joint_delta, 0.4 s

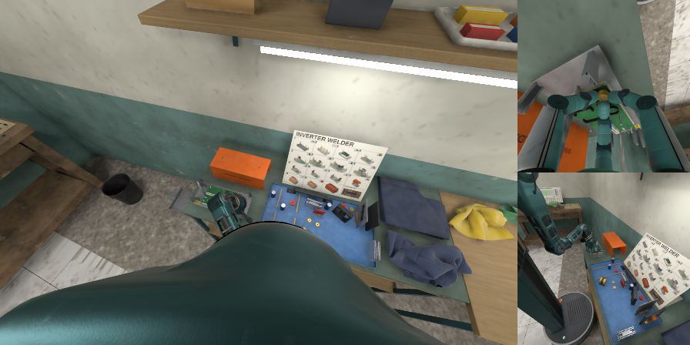R joints -41 0 99 -33 -93 -73, 376 196 42, 17 26 -95, -46 88 16, 10, tips 0 -18 151, 14 8 151, -5 3 149. Torso joints 791. Base. Camera 97 11 852, 53 10 -84, 19 -98 0

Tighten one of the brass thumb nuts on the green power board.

R476537456494373706490t500501500i500500500m501500500 B500500500
